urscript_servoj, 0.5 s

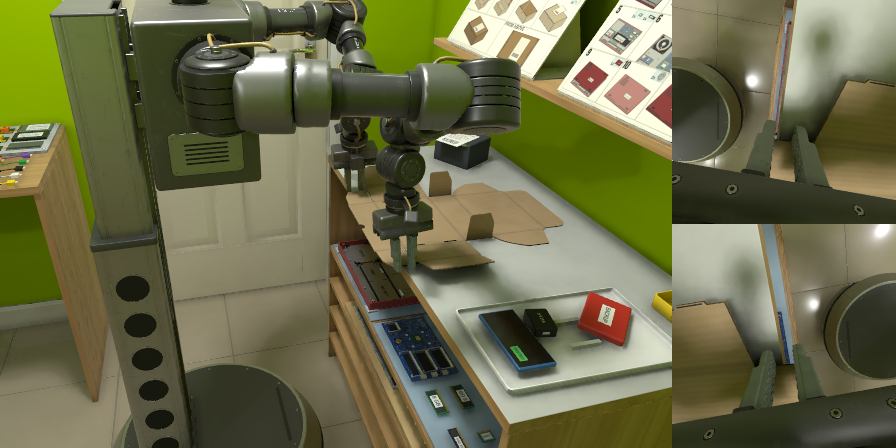R joints 91 17 -120 119 -72 -15 99, 414 -181 14, 7 -14 -99, -100 -5 -6, 20. L joints 91 19 -119 119 -72 -16 92, 425 192 15, 8 13 -99, 99 -11 7, 20. Torso joints 726. Base. Camera 15 -1040 633, 25 84 -49, 96 -27 1
servoj([1.5919, 0.2933, -2.0883, 2.0839, -1.2575, -0.2672, 1.7262]) # right
rq_move(208) # right
servoj([1.5851, 0.3398, -2.0736, 2.0709, -1.2653, -0.2859, 1.6116]) # left
rq_move(209) # left
set_torso([0.726])
set_base([0.000, 0.000, 0.0000])

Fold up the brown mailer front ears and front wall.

servoj([1.6731, 0.2856, -2.1202, 2.2193, -1.1982, -0.3663, 1.9848]) # right
rq_move(207) # right
servoj([1.6687, 0.3465, -2.1095, 2.2025, -1.1920, -0.3692, 1.8472]) # left
set_torso([0.723])
set_base([0.000, 0.000, -0.0003])
